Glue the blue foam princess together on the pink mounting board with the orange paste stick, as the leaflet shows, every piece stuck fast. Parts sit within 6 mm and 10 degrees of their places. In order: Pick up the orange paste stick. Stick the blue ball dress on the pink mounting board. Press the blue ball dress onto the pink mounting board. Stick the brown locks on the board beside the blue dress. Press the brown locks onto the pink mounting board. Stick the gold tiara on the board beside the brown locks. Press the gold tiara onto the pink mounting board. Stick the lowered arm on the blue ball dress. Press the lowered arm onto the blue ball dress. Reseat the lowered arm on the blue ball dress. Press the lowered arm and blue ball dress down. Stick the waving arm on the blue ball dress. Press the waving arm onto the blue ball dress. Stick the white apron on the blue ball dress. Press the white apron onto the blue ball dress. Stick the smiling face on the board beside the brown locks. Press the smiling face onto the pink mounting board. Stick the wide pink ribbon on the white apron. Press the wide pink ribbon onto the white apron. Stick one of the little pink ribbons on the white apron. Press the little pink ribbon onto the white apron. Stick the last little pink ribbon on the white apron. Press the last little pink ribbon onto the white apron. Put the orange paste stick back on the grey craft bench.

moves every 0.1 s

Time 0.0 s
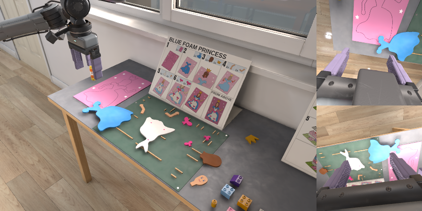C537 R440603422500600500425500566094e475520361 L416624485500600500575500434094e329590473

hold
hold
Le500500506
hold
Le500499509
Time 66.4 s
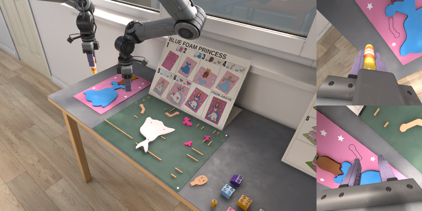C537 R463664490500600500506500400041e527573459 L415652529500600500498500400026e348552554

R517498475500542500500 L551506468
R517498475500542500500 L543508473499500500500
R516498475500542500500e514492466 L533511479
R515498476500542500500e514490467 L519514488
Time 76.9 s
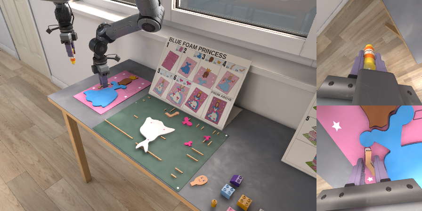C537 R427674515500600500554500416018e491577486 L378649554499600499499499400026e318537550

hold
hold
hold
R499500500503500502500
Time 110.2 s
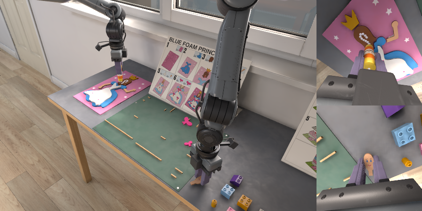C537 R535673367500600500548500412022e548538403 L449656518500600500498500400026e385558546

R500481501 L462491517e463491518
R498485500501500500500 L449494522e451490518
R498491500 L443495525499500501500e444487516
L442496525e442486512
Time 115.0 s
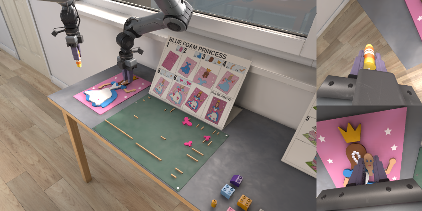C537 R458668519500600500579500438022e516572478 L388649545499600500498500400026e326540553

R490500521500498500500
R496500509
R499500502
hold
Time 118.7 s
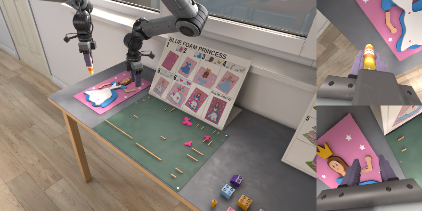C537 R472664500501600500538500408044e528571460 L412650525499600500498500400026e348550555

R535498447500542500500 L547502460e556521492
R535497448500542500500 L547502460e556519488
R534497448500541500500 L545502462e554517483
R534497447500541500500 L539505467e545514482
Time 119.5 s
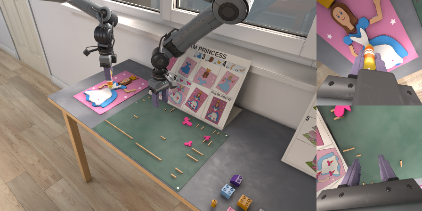C537 R501661456500600499428500431044e549545416 L438656502499600500498500400026e382563544

R534497450500542500500
R535497459501542500500
R535498472501539500500
R537498493500525500500 L499500501
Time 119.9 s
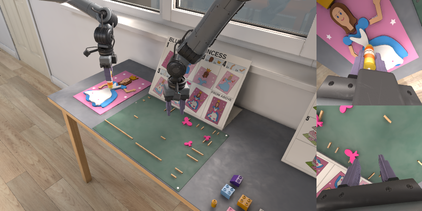C537 R518660437500600499400500491044e553528409 L438656502500600500498500400026e382563544

R538499510
R530500517
R518500515
R507500508
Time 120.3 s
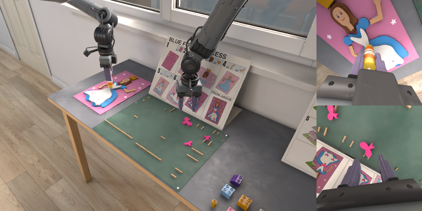C537 R529660444500600499400500494044e554526410 L438656502499600500498500400026e382563544

R502500503500500500500
hold
hold
R499505500503500500486 L500503500
R499510500508500500500 L500505500
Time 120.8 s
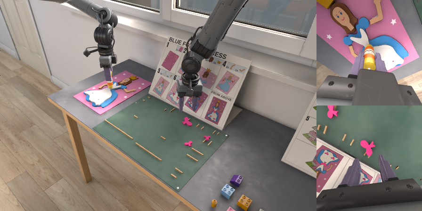C537 R529661444500600501400500494044e554526410 L438657503499600500498500400026e382563544

R499517499513500500500 L498503501
R500521500516500499500 L496503503
R499519501513500499500 L493503503
R499514501508500499500 L492503501
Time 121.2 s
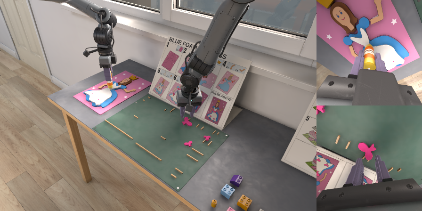C537 R529668444500598520400502494030e552531408 L437657503500600499498499400026e380563544

R499511502 L495503497
R499509501502500500500 L497503494
R499505501 L495503491
R500502499 L494503491
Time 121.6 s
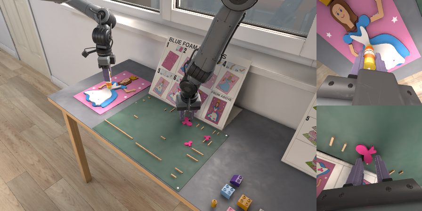C537 R529672445501597524400502494030e550534407 L436657502500600501498501400026e380564544

L493503494
L493503497
R499500500 L494503498
L495503499
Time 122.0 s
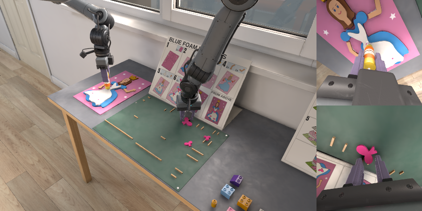C537 R529672445501597524400502495030e550535407 L435657501501600500498500400026e379564544

hold
hold
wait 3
R498500499
L497503499
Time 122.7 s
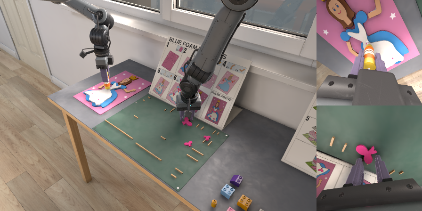C537 R529672445501597524400502495030e550535407 L434657501501600500498500400026e378564544

hold
hold
R500501500500500500479
R499502500 L497502499
L497496500
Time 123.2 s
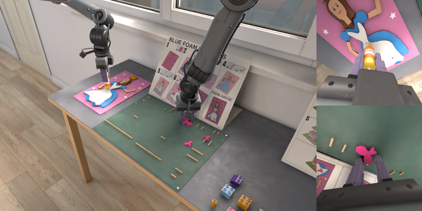C537 R529673445501597524400502495030e550535407 L434657500500600500498500400026e378564544

R499500499 L495489502
R500495499499500500500 L489486511
R501490498497500500500 L478489521
R500487497490500500500 L466493531e460484519
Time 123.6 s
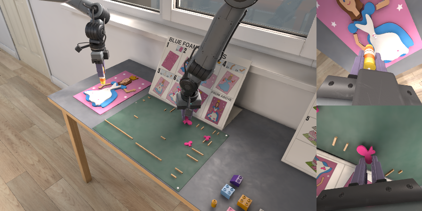C537 R529670444501598520400502495015e551533407 L427652507500600500498500400026e373561548

R499486496484499501500 L459496538e451480519
R500488497484499501500 L456497541e446478515
R501491497488500500500 L456496541
R500496498494500500500 L456496540
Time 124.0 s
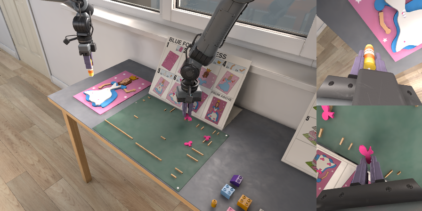C537 R529665443500600502400500494012e553530410 L410650522499600500498500400026e350552554

R500499499 L456497540
R500500499499500500500 L459497539
R500500500 L463498535e462479496
L472498526
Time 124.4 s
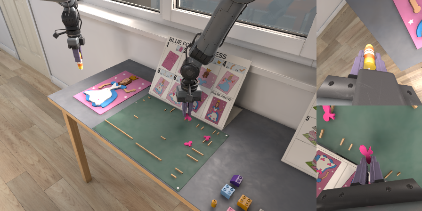C537 R529665442500600499400500494011e553530410 L392649539499600500498500400026e329542554

L483499516
L493500507
hold
hold
hold
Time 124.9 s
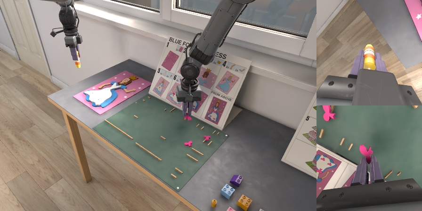C537 R529665443500600500400500494010e553530410 L387649543499600500498500400026e325540553

hold
hold
hold
R501500500
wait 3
R493500505500499500500
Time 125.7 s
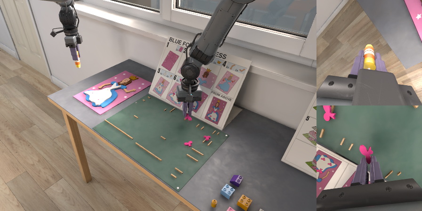C537 R529665443500600500400500494010e553530410 L387649543499600500498500400026e325540553

R484500511500498500500
R470501520500496500500
R459501527500495500500
R451501532500494500500e492533514
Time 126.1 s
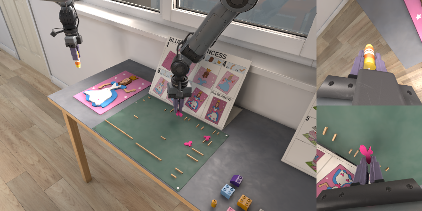C537 R517665451500600500401500488010e551538412 L388649543499600500498500400026e325540553

R449501534500494500500
R449501536500494500500
R448501534500493500500
R448501534500493500500
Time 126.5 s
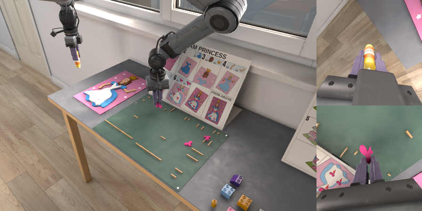C537 R495666466500600500402500479010e545555421 L388649543499600500498500400026e325540553

R448501535499493500500
R449501536500494500500e468541536
R448501535500494500500
R449501533500493500500
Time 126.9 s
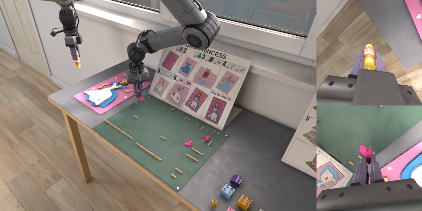C537 R472666481500600500405500469010e531573435 L388649544499600500498500400026e325540553

R448501534500493500500
R449501535500494500500
R449501535499494500500e452520541
R451501533500494500500e454513540
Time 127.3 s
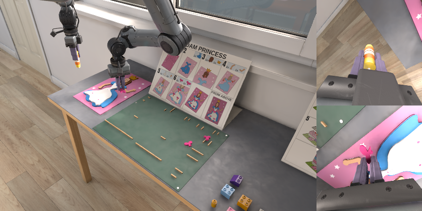C537 R450667496500600500409500460010e510585452 L387649543499600500498500400026e325540553

R455500530500494500500e458508535
R467500521500495500500
R480500513
R491500505500499500500
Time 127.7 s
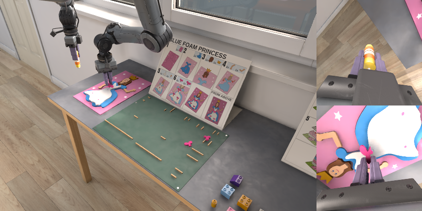C537 R435667506500600500411500453010e497587463 L387649544499600500498500400026e325540553

R497500502
hold
R501500500
hold
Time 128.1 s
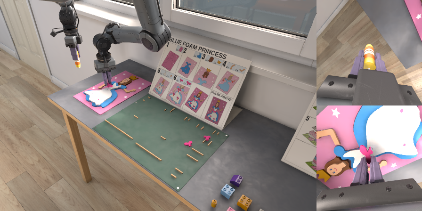C537 R434667507500600500412500453010e496587464 L388649543499600500498500400026e325540553

hold
R500505500500503500500
R499510501501506500500
R500511500
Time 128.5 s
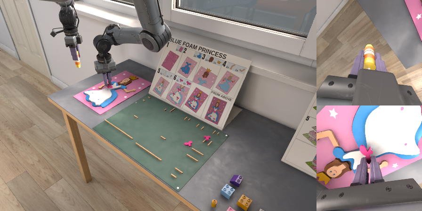C537 R434668507500600500410500456010e496587464 L387649543499600500498500400026e325540553

R500508500500502500516
R501504501
hold
hold
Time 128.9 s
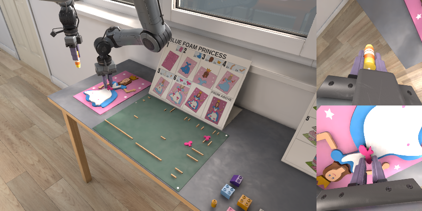C537 R434671507500600500409500459024e496587464 L387649543499600500498500400026e325540553

hold
hold
hold
hold
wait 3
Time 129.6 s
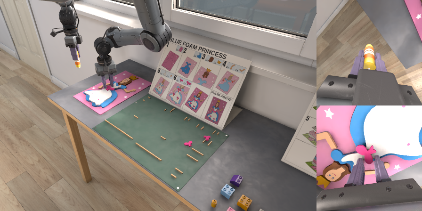C537 R434671507500600500409500458026e496587464 L388649543499600500498500400026e325540553

R499496500
R499492498
R497493492
R496497485
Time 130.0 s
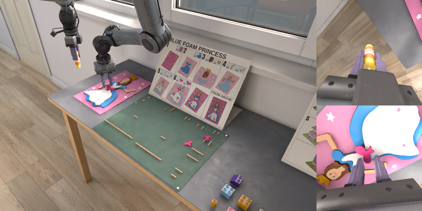C537 R433669505500600500409500459026e496588462 L388649544499600500498500400026e325540553

R496500483
R497502487
R498505493
R500506498
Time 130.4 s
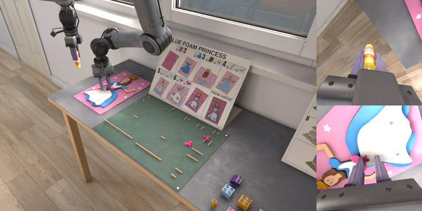C537 R432670500500600500409500459026e497589459 L387649543499600500498500400026e325540553

R501504500
hold
hold
R502495499 L504500494
R505489496500499500511 L510500485
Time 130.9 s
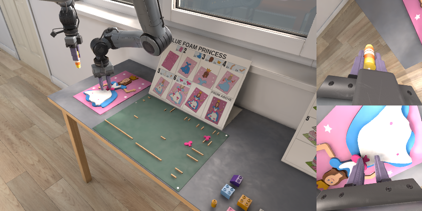C537 R432669500500600500409500459026e497589459 L388649543499600500498500400026e326540553

R515487486500494500500 L519500470
R526490475500489500500e528494486 L527501459
R536494464500485500500 L532502451
R541497460500483500500 L534502449e545524501
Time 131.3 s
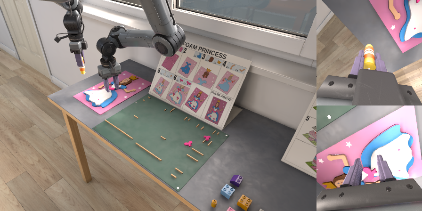C537 R445665488500600501418501443037e508586452 L400650523500600500498500400026e337548553

R541499457499483500500 L534502448e551525498
R542499458500483500500 L533502448e553526492
R542498458500483500500 L533501448e555526487
R543498457500483500500 L534501448e565515488
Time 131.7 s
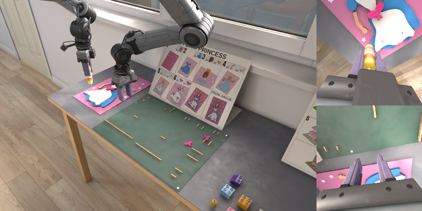C537 R463664469500600500436501423037e530574441 L415650500500600500498500400026e360559550

R542498458500482500500 L533501449e574505487
R542498458500482500500 L532502451e571502481
R542498459500483501500 L527505457e557503477
R542498458500483501500 L520508467e538505478
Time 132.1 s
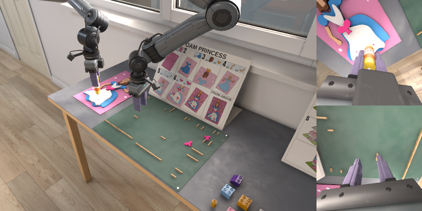C537 R482663450500600500458500409037e547555430 L428652480499600500498500400026e389561542

R541498459500483500500 L511512482
R541498459501482500500 L504514493
R541499459501482500500 L500509499
R542499458500482500500
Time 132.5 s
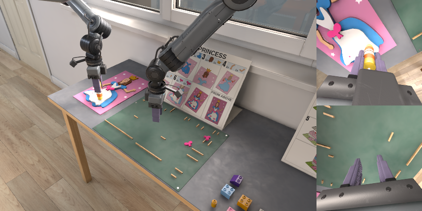C537 R500662432500600500483500401037e553537417 L430656477499600500498500400026e394564537

R542498458500483500500
R542498459500483500500
R539498460500483500500
R535498465500485500500
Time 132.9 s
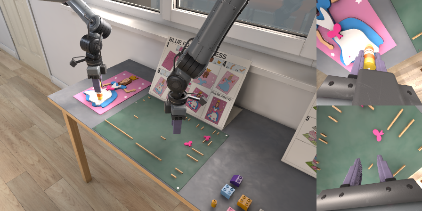C537 R518661414500600500509500400037e554525409 L430656477499600500498500400026e393564537

R526499474500489500500
R517500484500493500500
R507500492
hold
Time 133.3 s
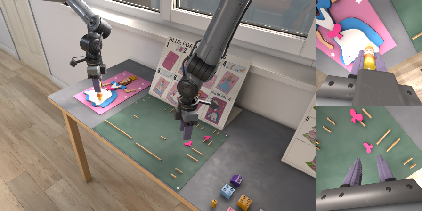C537 R524661408500600500518500402037e554521407 L430656477499600500498500400026e393564537

hold
R500500501
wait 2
R500506500500500500486 L500503500
R500512500 L500505500
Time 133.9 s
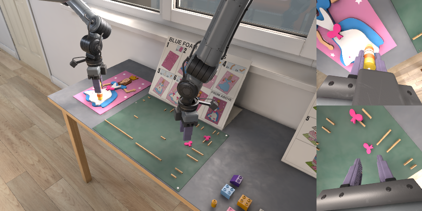C537 R524662408500600500518500402037e554522408 L430657477499600500498500400026e393564537

R499519500 L496504501
R500524500 L493503503
R499522500 L490503505
R498515500 L490503506
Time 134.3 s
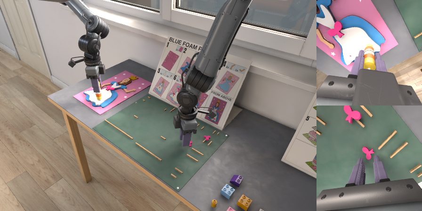C537 R524672408500600500518500402023e553531410 L428657478500600499498499400026e391564539

R499510500500501499500 L492503506
R500508500 L494503505
R499505501 L496503500
L498503495
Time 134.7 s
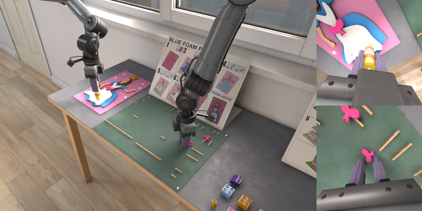C537 R524675408500600500517500401023e552534411 L427657479501600499498499400026e389564540

L497503492
L495503490
L496503493499500500500
R500500499
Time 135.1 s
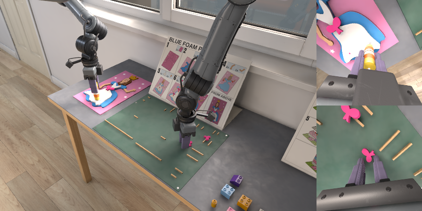C537 R524675408501600500517500401023e552534411 L426657477500600501498501400026e391565538

hold
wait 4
R499500498
hold
hold
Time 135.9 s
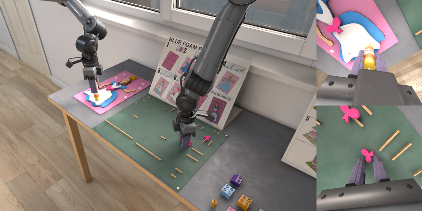C537 R524675408501600500517500401023e552534411 L426657477500600501498501400026e391565538

hold
R500500499500500500484
hold
hold
hold
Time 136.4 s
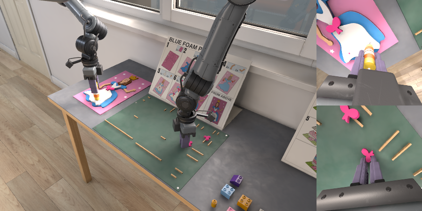C537 R524675408501600500517500401010e552534411 L426657477500600501498501400026e391565538

hold
hold
R500496500 L498499499
R500490500500500500497 L497492499
R498484501 L492487506
